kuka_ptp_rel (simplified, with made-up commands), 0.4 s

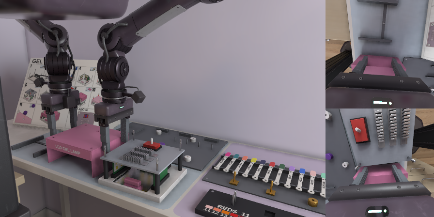R joints 75 -10 -120 85 -62 -12 93, 300 95 73, -1 0 -100, -100 -6 1, 70. L joints 74 71 -122 117 -48 -24 41, 288 305 74, 0 0 -100, 100 6 0, 70. Torso joints 860. Base. Camera -236 -415 375, 81 53 -27, 55 -83 1

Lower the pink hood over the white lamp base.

R: PTP_REL {A1 -1.51, A2 -1.51, A3 -0.70, A4 -2.92, A5 0.70, A6 0.01, A7 -1.02}
L: PTP_REL {A1 -1.69, A2 -2.42, A3 -0.03, A4 -1.47, A5 1.51, A6 -0.60, A7 0.72}
